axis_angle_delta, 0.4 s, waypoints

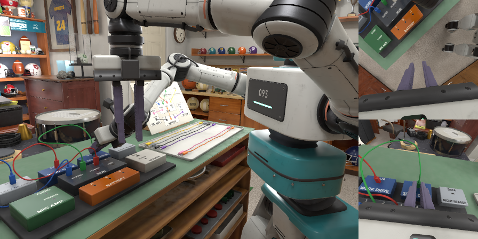R 654 -218 77, 56 -60 -57, -73 -68 1, 12. L 519 123 225, 0 0 -100, -98 -18 0, 26. Base. Camera 505 626 380, -18 -96 -23, -98 18 1

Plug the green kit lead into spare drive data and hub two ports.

right position: 0.0 -0.1 -1.2; rotation: 0.74 0.67 -0.02 0.2; gripper: 0.0
left position: 0.0 0.0 0.0; rotation: 0.43 -0.90 -0.10 0.1
